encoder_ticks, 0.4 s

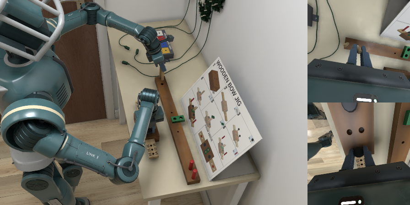R joints 53 19 -65 95 -125 102 -30, 437 -51 61, 0 0 -100, 100 7 0, 25. L joints 74 47 -78 94 -117 76 47, 566 240 135, 36 1 -93, 0 -100 -1, 11. Torso joints 502. Base. Camera 245 -873 1185, 16 65 -75, 98 -21 3
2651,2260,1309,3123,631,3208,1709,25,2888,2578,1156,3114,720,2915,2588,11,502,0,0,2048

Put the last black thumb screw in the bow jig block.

2648,2259,1312,3121,627,3208,2283,0,2908,2575,1165,3113,737,2943,2581,0,501,0,0,2048
